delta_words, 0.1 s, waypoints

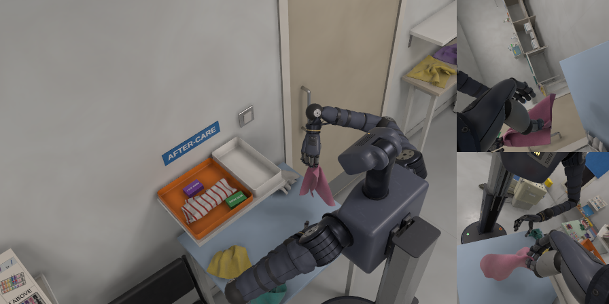R 197 1356 1219, 0 100 1, -23 1 -97, 1, tips 18 40 123, 21 57 125, 4 56 124, -12 52 122, -27 55 110. L 177 1533 1033, 8 39 92, -100 0 9, 51, tips 15 -14 124, 21 -80 125, 4 -80 125, -13 -80 122, -27 -82 109. Base. Camera 1763, -9 71 70, 99 13 0

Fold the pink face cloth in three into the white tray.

R up 4 away 1 tipaway 0 close 1t499507498i499494498m499500500l500502500 L right 1 up 1 away 1 tipaway 0 open 1t500500500i500502500m500501500r500500500l500501500 B500500500
